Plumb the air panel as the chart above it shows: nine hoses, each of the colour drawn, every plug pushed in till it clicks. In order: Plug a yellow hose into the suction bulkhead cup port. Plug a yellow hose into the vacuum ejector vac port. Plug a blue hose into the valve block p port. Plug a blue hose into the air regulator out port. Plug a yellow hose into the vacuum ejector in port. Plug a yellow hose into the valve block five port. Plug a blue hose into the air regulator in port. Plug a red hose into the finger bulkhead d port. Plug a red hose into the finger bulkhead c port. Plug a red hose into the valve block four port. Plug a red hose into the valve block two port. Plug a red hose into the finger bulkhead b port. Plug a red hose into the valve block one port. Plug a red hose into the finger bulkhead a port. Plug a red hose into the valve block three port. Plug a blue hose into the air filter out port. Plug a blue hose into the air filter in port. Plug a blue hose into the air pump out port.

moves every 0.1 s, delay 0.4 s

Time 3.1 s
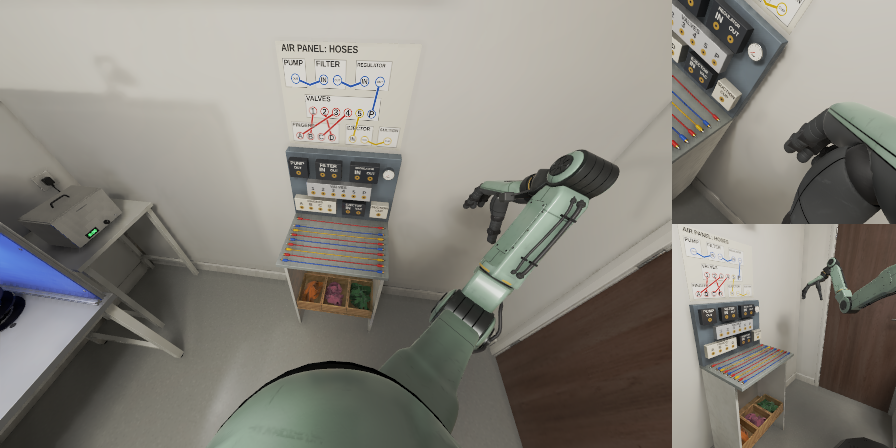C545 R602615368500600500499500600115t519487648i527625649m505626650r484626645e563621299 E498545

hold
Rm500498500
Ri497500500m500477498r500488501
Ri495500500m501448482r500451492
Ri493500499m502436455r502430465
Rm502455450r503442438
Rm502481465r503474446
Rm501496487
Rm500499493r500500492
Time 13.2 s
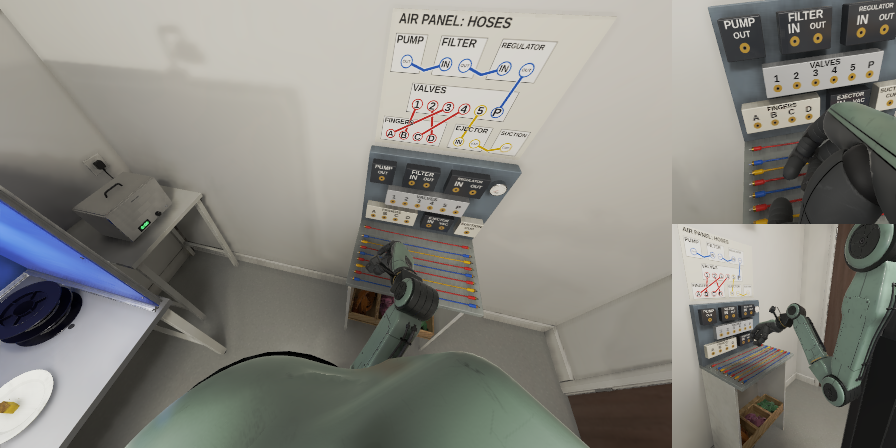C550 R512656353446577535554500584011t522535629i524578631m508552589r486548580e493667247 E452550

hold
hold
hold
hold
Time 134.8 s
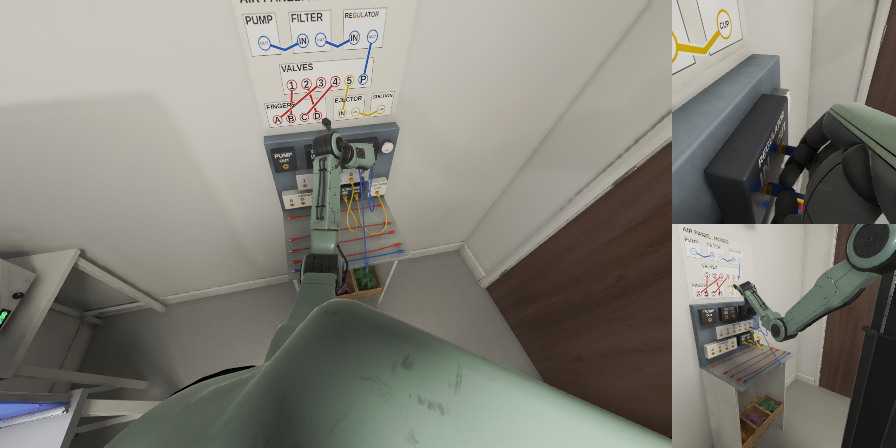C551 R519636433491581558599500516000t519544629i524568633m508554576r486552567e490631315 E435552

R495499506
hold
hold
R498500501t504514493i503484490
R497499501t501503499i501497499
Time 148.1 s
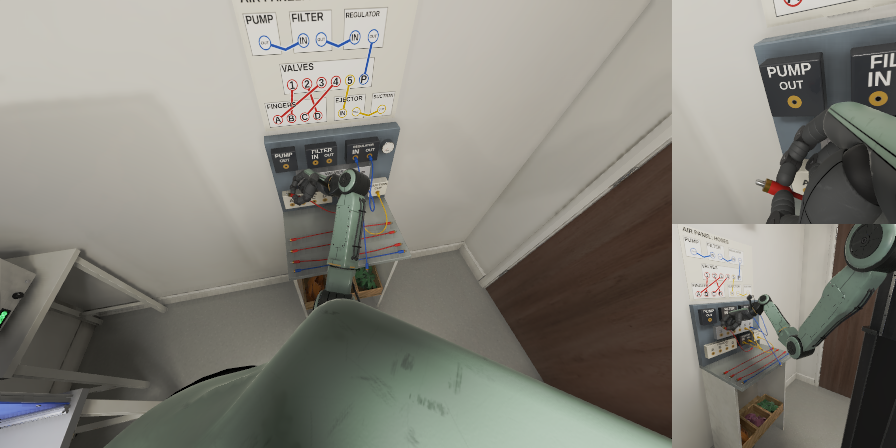C551 R463638394425566490486499599000t523543628i525566631m508554575r487552567e499646297 E435552

R513447494502515508500
R512456494503518506500
R511466493503522504500
R509478492503525501500
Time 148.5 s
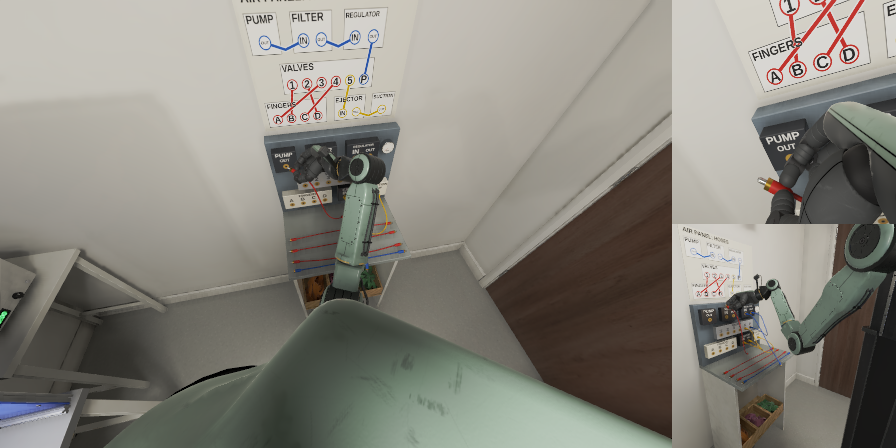C551 R469611393416554505504496600000t523542628i525566631m508554575r487552567e503644299 E435552

R507486492503526500500
R505493493503525499500
R505496494503523498500
R504498494502522498500
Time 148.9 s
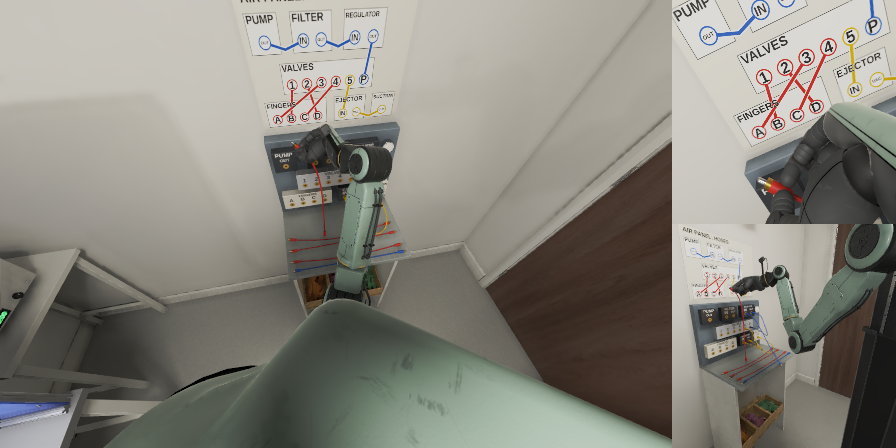C551 R475593391418547533534493594000t523542628i525566631m508554575r487552567e501645298 E435552

R504499494502523498500
R504499494502522498500
R503499495501522498500
R504500494501522498500
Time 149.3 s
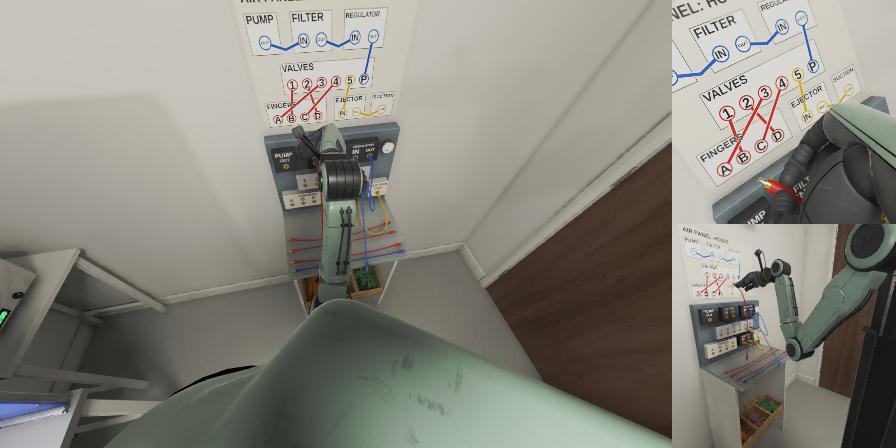C551 R479589389437546562565488575000t523542628i525566631m508554575r487552567e492649294 E435552

R506501490502522497500
R508501487501523496500
R512503483501523496500
R515505477501523495500
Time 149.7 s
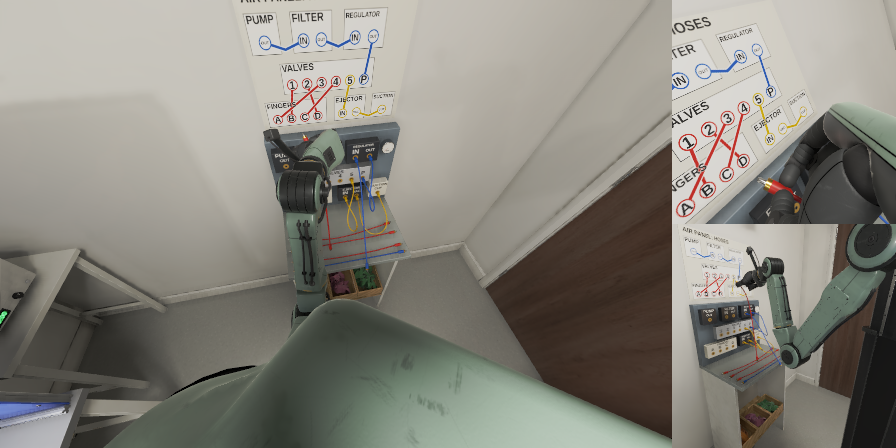C551 R482589387462545581586486549000t523542628i525566631m508554575r487552567e480651291 E435552

R518508472501522494500
R520511469501520494500
R520516470500517495500
R517522474499514496500
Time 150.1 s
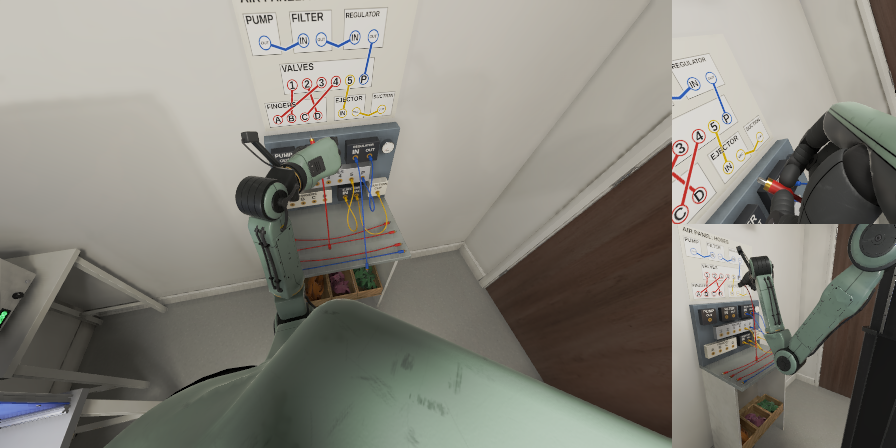C551 R488589381493544590597481517000t523542628i525566631m508554575r487552567e472653287 E435552

R512529481499510497500
R507535487499507498500
R504541491t501514493
R502544495498501500500t501510496i502490494
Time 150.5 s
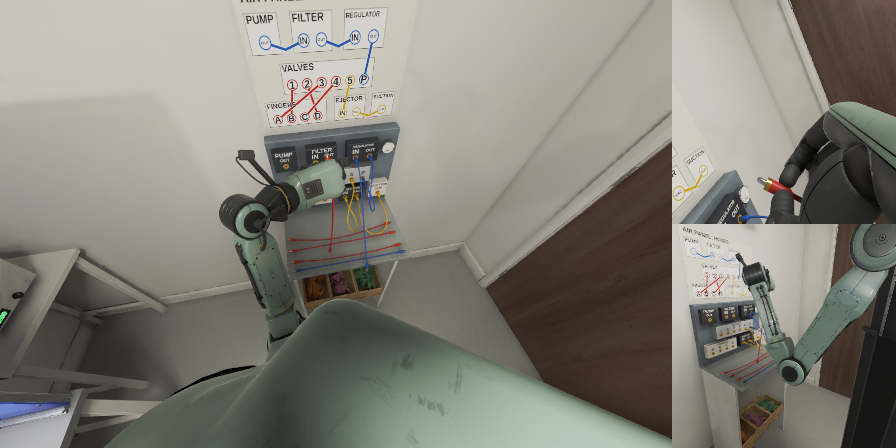C551 R497594368520541589596474490000t523542628i525566631m508554575r487552567e472658276 E435552

R501547501496499502500t500505497i501494496r500500499
R499549507495497503500
R498551513494495504500t501506497
R498553518493492505500t501508496i502492495r500500501
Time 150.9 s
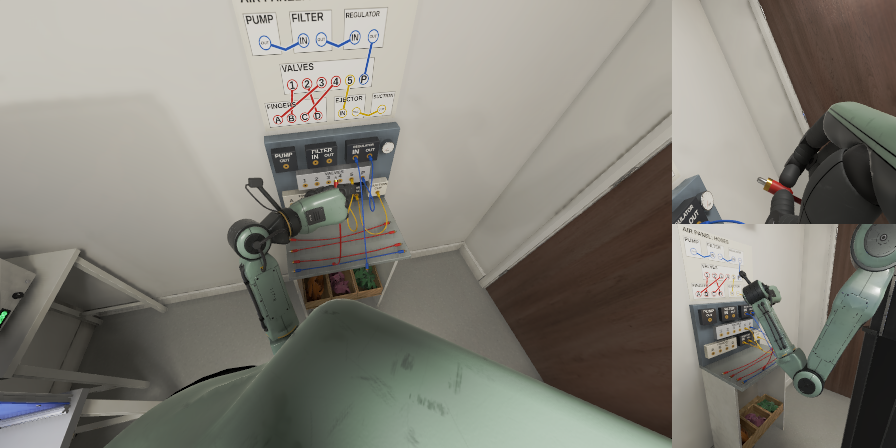C551 R501610362529541586594472482000t523542628i525566631m508554575r487552567e477663260 E435552

R497553523492490506500t501510495i502490494
R497554526491490506500t501511495i502489494
R496553530490490506500t501513494i502487492
R495551533490491506500t502515493i503486491
